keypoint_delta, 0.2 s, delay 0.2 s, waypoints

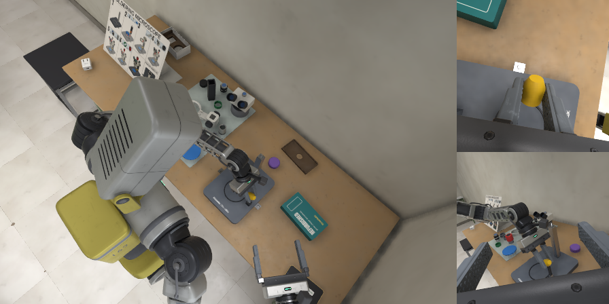R 191 810 98, -13 7 99, 99 1 12, 110. L 162 1052 317, 34 88 -33, -71 1 -71, 25. Base. Camera 1170, 6 90 43, 100 -7 0

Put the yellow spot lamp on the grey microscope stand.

R500500500500500500500500499 L501507500505501507491502493 B500500500
